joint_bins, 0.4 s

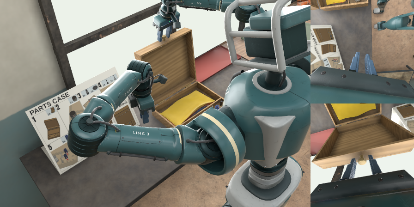R joints 108 17 -108 53 -77 80 36, 647 -154 1144, 24 -1 -97, 3 100 -1, 38. L joints 122 55 -113 127 -73 83 -43, 353 206 1104, 0 0 -100, -94 34 0, 17. Torso joints 470. Base. Camera -277 649 1907, 57 -45 -69, -65 -75 -5

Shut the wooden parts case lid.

128 128 128 128 128 128 128 71 128 128 128 128 128 128 128 39 128 128 128 128
